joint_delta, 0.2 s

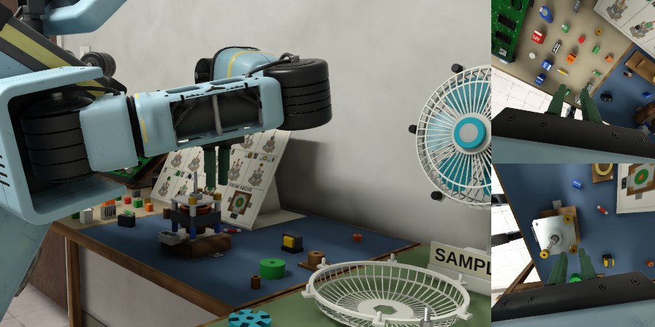R joints 133 29 -89 108 -79 93 165, 461 -92 144, 0 0 -100, 100 7 0, 22. L joints 130 69 -83 120 -79 102 -109, 424 332 158, 0 0 -100, 32 -95 0, 29. Torso joints 342. Base. Camera -249 -971 371, 66 73 -17, 75 -66 1

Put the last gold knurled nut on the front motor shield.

R529505532487537539431500 L460454487422452471426500 B500500500
